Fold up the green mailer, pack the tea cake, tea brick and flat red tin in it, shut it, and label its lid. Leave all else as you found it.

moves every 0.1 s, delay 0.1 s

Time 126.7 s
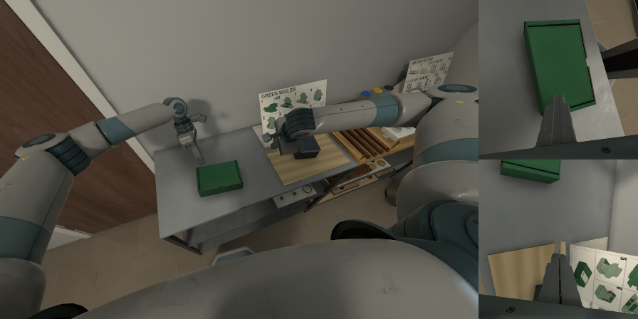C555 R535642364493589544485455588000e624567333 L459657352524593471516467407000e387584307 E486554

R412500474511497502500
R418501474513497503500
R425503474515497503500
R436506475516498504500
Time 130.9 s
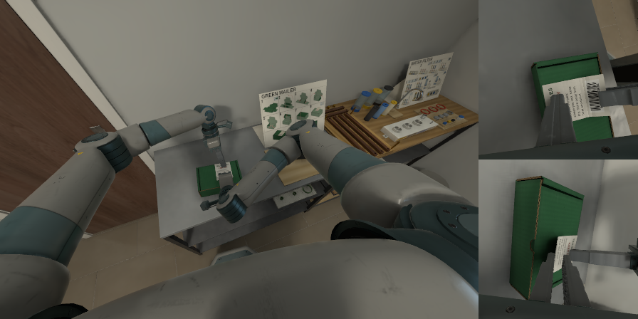C555 R483663339483564575486423563014e557605344 L482669357523593470516466407000e409591315 E486554

R504488482e491500500
R501488480500499501500e474480509
R501489485500500500500e451449520
R499495506e458437523
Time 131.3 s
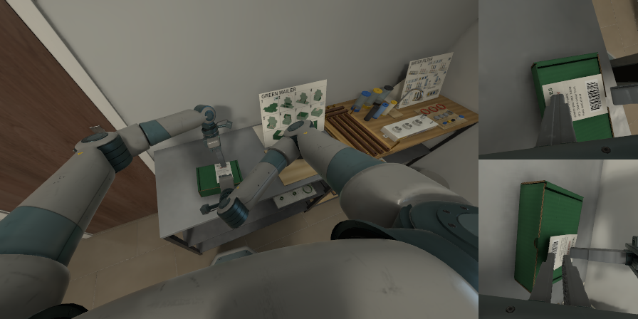C555 R484660333482564574486423563014e549600346 L482669357523593470516466407000e409590315 E486554

R496503529498501499494e482442521
R494510543e507459516
R493514545497501499494e516473511
R495515535
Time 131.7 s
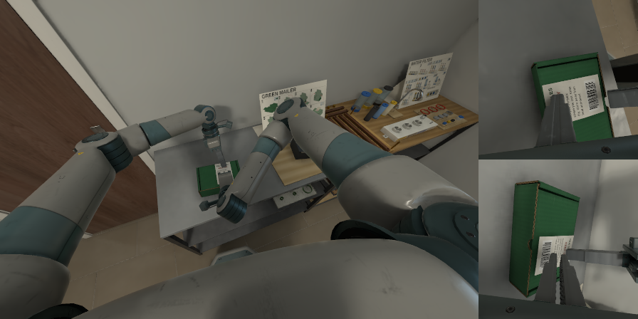C555 R483660339483565574486424563006e545587351 L482669357523593470516466407000e410591316 E486554

R495515524
R497517515
R498516511
R500512501
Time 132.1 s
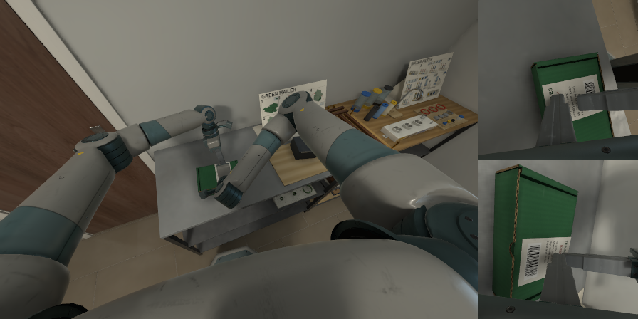C555 R481666349484566573485425565000e548585352 L482669357523593470516466407000e409591315 E486554

R502507491
R504504481
R506504474e494511496
R506504471e493511496
